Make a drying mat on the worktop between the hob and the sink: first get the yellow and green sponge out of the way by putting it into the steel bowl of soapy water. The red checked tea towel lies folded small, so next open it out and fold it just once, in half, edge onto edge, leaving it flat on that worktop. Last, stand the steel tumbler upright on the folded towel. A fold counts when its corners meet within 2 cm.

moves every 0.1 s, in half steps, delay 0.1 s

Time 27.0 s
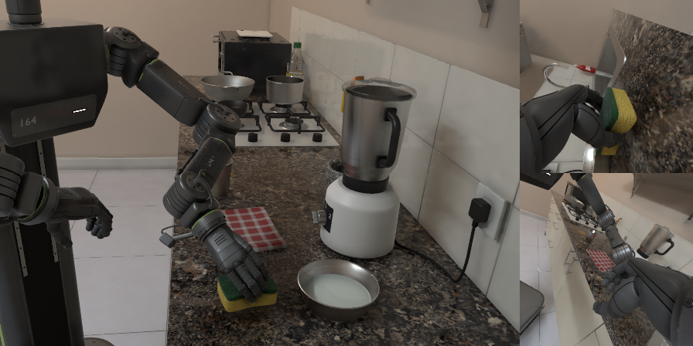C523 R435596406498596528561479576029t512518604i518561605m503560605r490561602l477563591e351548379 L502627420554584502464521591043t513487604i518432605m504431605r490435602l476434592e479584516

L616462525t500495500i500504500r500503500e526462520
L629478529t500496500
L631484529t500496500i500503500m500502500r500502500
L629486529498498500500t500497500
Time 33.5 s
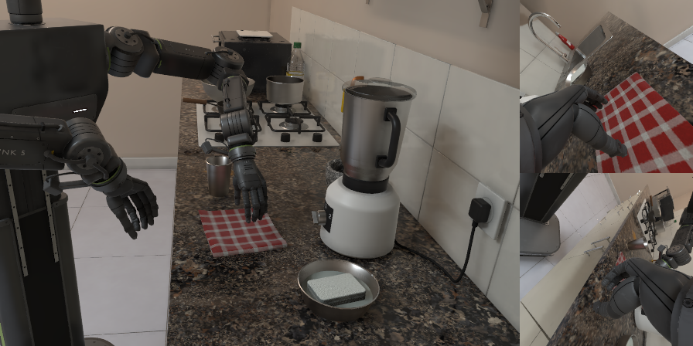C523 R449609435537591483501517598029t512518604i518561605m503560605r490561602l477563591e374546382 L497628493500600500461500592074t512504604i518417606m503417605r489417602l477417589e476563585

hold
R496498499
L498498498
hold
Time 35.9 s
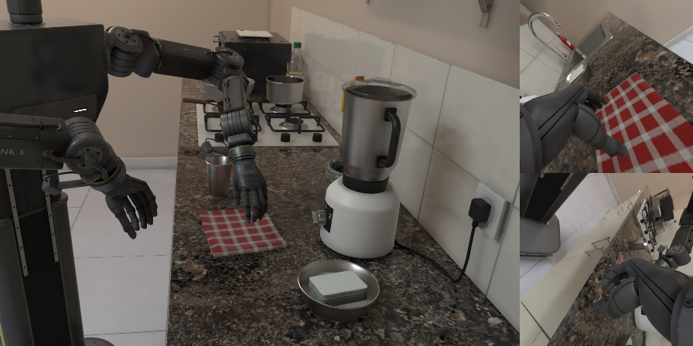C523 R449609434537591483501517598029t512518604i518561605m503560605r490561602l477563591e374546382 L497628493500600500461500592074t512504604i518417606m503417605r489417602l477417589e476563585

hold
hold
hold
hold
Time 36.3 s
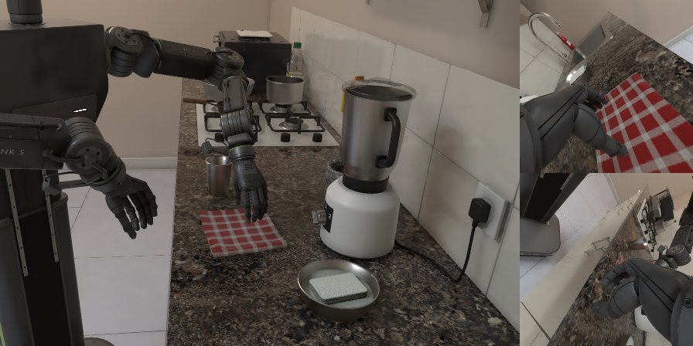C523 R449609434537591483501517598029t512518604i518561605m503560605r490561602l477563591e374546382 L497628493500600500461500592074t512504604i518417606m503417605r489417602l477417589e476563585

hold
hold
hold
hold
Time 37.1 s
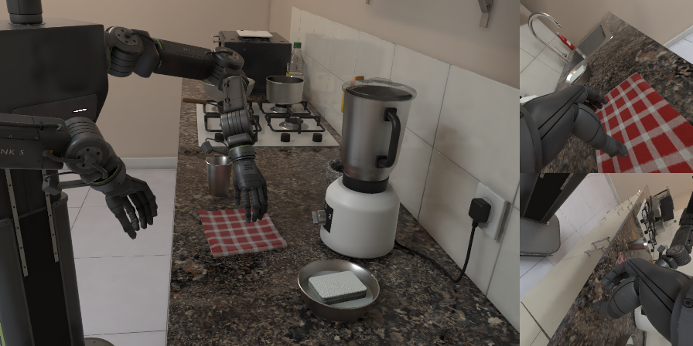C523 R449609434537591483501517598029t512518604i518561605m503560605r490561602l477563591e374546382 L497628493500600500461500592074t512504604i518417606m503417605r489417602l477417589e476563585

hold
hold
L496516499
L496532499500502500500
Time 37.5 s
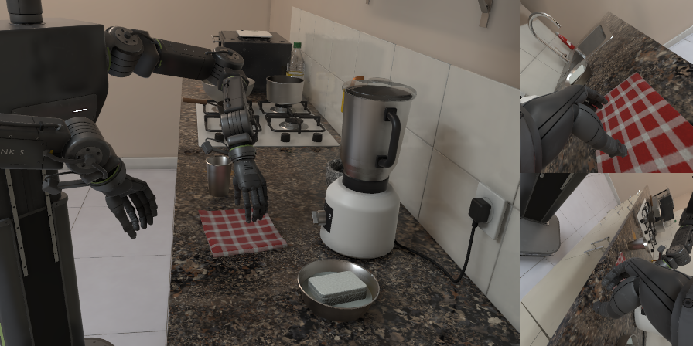C523 R449609434537591483501517598029t512518604i518561605m503560605r490561602l477563591e374546382 L497628493500600500461500592074t512504604i518417606m503417605r489417602l477417589e476563585

L496548499
L496550499
L496544499500502498500
L496534499
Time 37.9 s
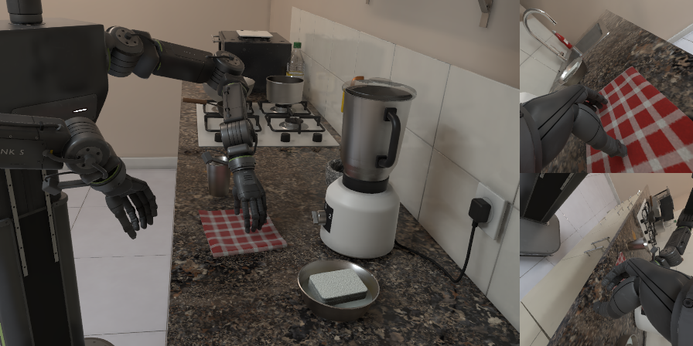C523 R449609434537591483501517598029t512518604i518561605m503560605r490561602l477563591e374546382 L497635492499600500461500592074t512504604i518417606m503417605r489417602l477417589e477565584

hold
L496508499
hold
hold
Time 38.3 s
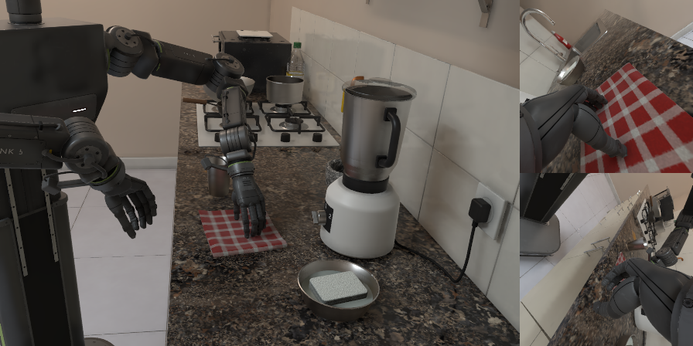C523 R449609435537591483501517598029t512518604i518561605m503560605r490561602l477563591e374546382 L497638492501600500462500592074t512504604i518417606m503418605r489417602l477417589e477567583

L492506485
L486506466502502502500t501499500m500499501
L480504441502504502500i500500499
L476504422e524536439
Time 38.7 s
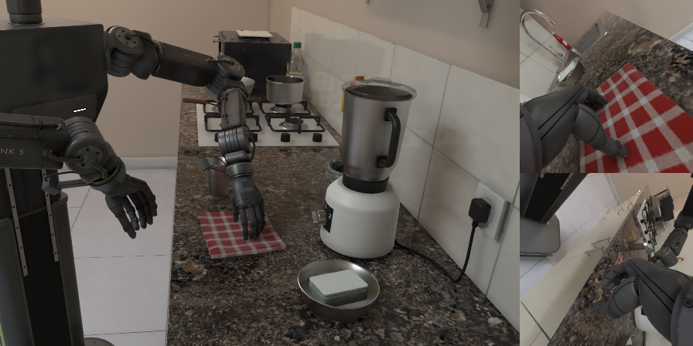C523 R449609435537591483501517598029t512518604i518561605m503560605r490561602l477563591e374546382 L496638489501600500462501593074t512505604i518417606m503418605r489417602l477417589e477568582

L473502412502504500500t501499501e526538427
L471502411502504500500e524536425
L474502422i500500501m501498501
L478500439500504502500
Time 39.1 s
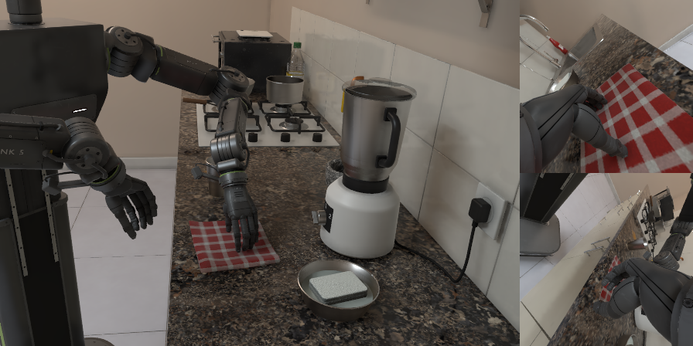C523 R449609434537591483501517598029t512518604i518561605m503560605r490561602l477563591e374546382 L493638477501600500464500593074t512505605i518417605m503418605r489417602l477417589e481574571

L485488462t502498500
L490478481
L497476494t501500500r500502500l500501500
Lt499501500m500501500r501500500l500499500
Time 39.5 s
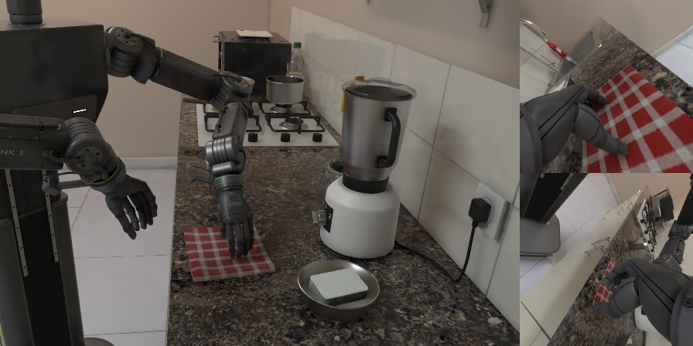C523 R449609434537591483501517598029t512518604i518561605m503560605r490561602l477563591e373546382 L490636469500600500466500594073t514503605i518417606m504416606r489417602l477418589e483576565

Lr500499500
Lr500499500l500499500
hold
R498500500
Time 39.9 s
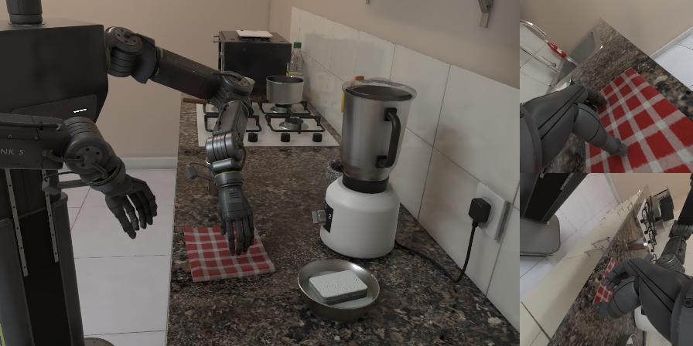C523 R449609434537591483501517598029t512518604i518561605m503560605r490561602l477563591e373546382 L490634469500600500466500594074t513504605i518417606m504417606r490417602l477417588e483576565

R500500502 L497498504t500499500i500501500r500502500l500501501
R512506518502498498500 L497492520500502498500t500494500i500507500m500506500r500508500l500505502
R529514538504496497500 L497484540501502496500t500489500i500511500m500511500r500512500l500510503
R552524561507492495500e573518526 L499476566503504494500t500490499i500510499m500511499r500512500
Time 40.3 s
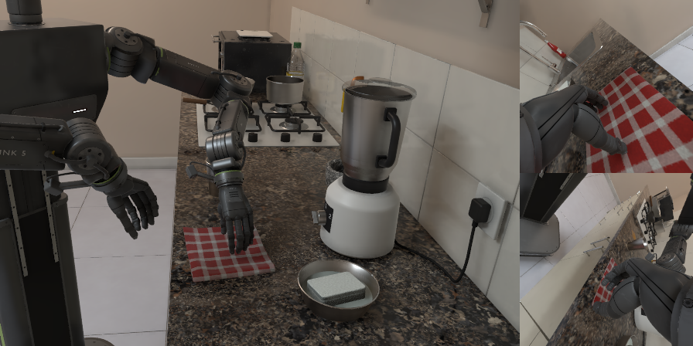C523 R450610436537591484501517599029t512518604i518561605m503560605r490561602l477563591e374546382 L490634470500600500466500594066t513500605i518422606m504421606r490422602l477421590e483575566

R568532582507490493500 L499468587503504494500t500491499i500510499m500511499r500512500l500509501
R578536593507488493500 L501462601503506494500t500490500i500511500m500512500r500510500l500506500
R582538598509486493500 L500458607501506494500t500498500i500502500m500501500r500504500l500506500
R584538600509486491500 L498454609501506494500t500494500i500503500m500501500r500503500l500506500
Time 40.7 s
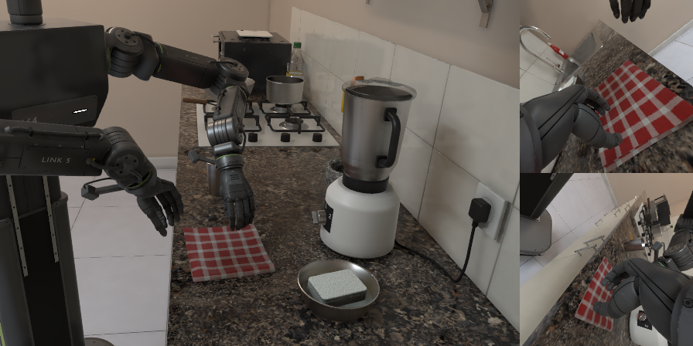C523 R462615449540591490496513599029t512518604i518561605m503560605r490561602l477563591e387550387 L490629485504600501469500595039t513487605i518436605m504436605r490437602l477432592e480569577

R584540600509486491500e591554573 L498452609503506494500t500498500i500503500m500504500l500504500
R584540600509488491500e586554580 L498450609503506494500t500496500i500504500m500505500l500503500
R584540598511488491500e579558587 L498450609503506494500t500498500i500501500m499500500
R584540600511488491500e574562597 L498450609503506494500t500493499i500503500m500501500
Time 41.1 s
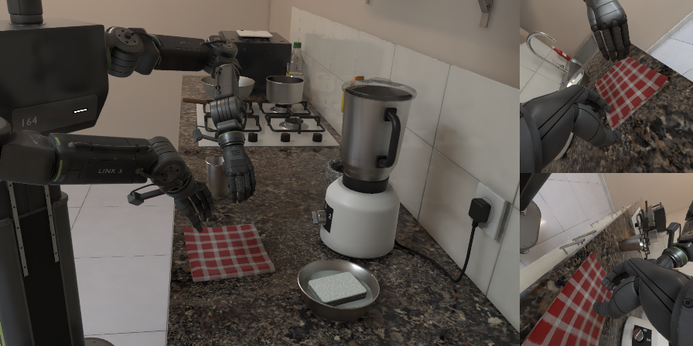C523 R476622465544590498488508599029t512518604i518561605m503560605r490561602l477563591e403559399 L491621503508600502472500596033t513484605i518439605m504438605r490438602l477437592e471556593

R584538598510488489500e569564606 L498450607503506494500t499500500i501500500m500501500
R582538596510488489500e559568615 L499452603503506494500t500496500i500502500m500503500
R579536591509488491500e548570623 L500456595501504494500t500501500i500499500m500501500
R566532577507490493500 L498462578501504494500t500501500
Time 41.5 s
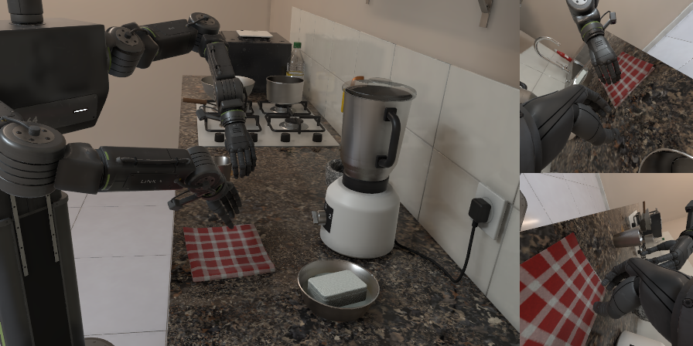C523 R491628481548588507482503598029t512518604i518561605m503560605r490561602l477563591e415569415 L491613521511599503476500597028t513480604i518440605m503439605r490439602l476437592e458542605

R550524561507492493500 L498470562
R529516538 L497482538
L498490518
R503502504 Li500501500
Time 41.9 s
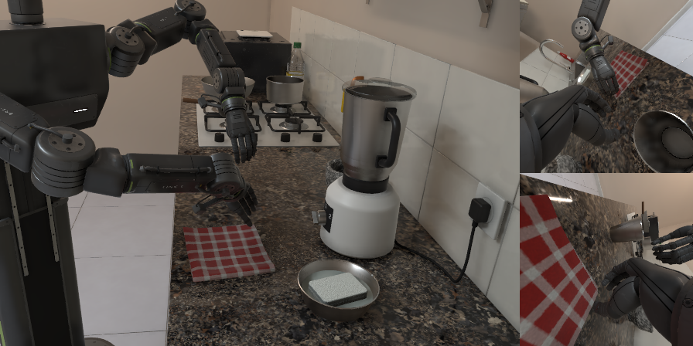C523 R499632491550586512477500597029t512518604i518561605m503560605r490561602l477563591e420577432 L491609531513599502477501597030t513482604i518439605m504439605r490439602l476437592e447533609

hold
hold
hold
hold
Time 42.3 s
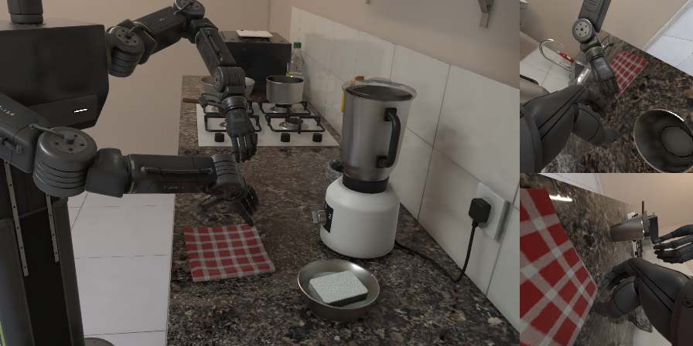C523 R500633492550586512477500597029t512518604i518561605m503560605r490561602l477563591e420577433 L491609531513599503477500597030t513482604i518440605m504439605r490439602l476437592e447532609

hold
R496498499
hold
hold
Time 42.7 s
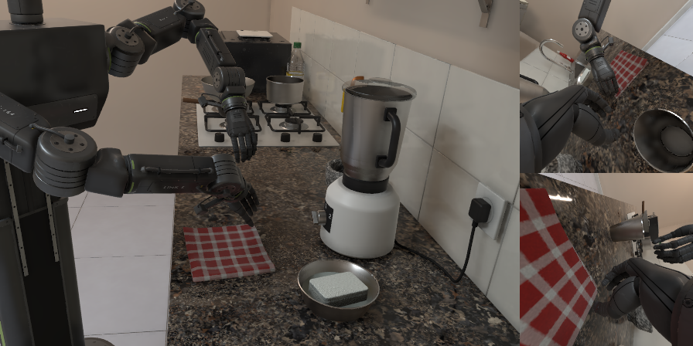C523 R500632492550586512477500597029t512518604i518561605m503560605r490561602l477563591e420577433 L491609531513599503477500597030t513482604i518440605m504439605r490439602l476437592e447532609

hold
hold
hold
hold
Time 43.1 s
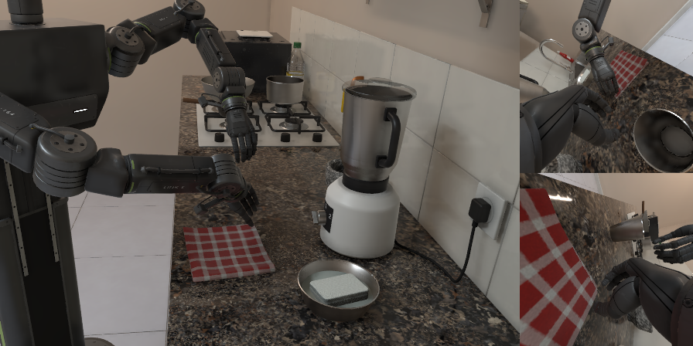C523 R500633492550586512477500597029t512518604i518561605m503560605r490561602l477563591e420577433 L491609531513599503477500597030t513482604i518440605m504439605r490439602l476437592e447532609

hold
hold
hold
hold
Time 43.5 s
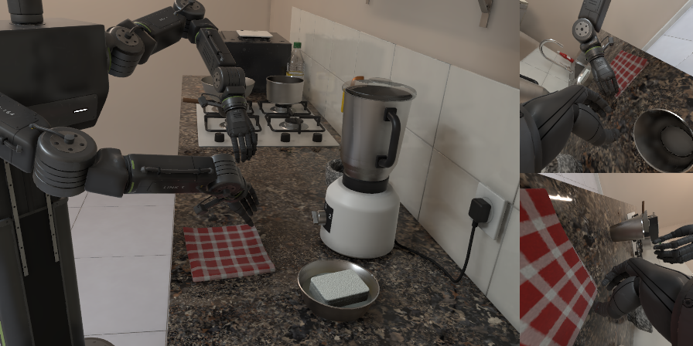C523 R500633492550586512477500597029t512518604i518561605m503560605r490561602l477563591e420577433 L491609531513599503477500597030t513482604i518440605m504439605r490439602l476437592e447532609

hold
hold
hold
hold
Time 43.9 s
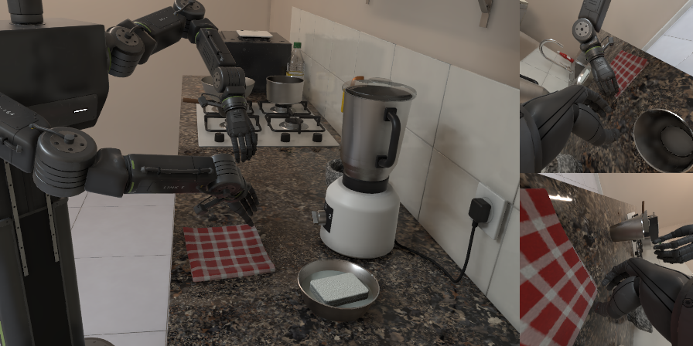C523 R500632492550586512477500597029t512518604i518561605m503560605r490561602l477563591e420577433 L491609531513599503477500597030t513482604i518440605m504439605r490439602l476437592e447532609

hold
hold
hold
hold
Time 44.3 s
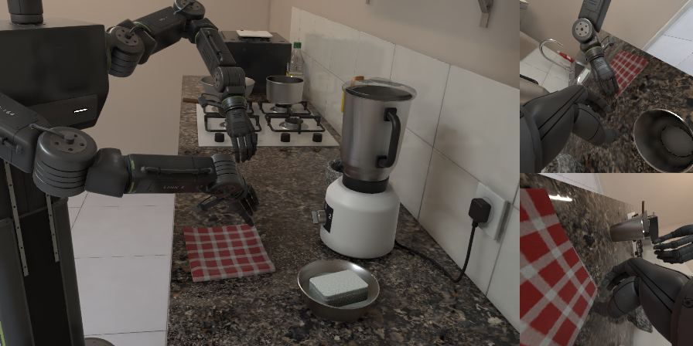C523 R500633492550586512477500597029t512518604i518561605m503560605r490561602l477563591e420577433 L491609531513599503477500597030t513482604i518440605m504439605r490439602l476437592e447532609

hold
hold
hold
hold
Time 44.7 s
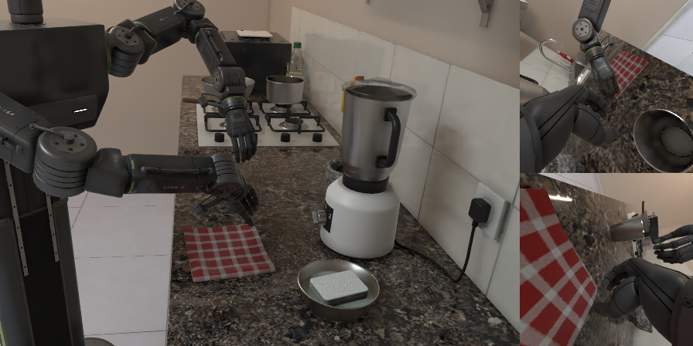C523 R500633492550586512477500597029t512518604i518561605m503560605r490561602l477563591e420577433 L491609531513599503477500597030t513482604i518440605m504439605r490439602l476437592e447532609

hold
hold
hold
hold
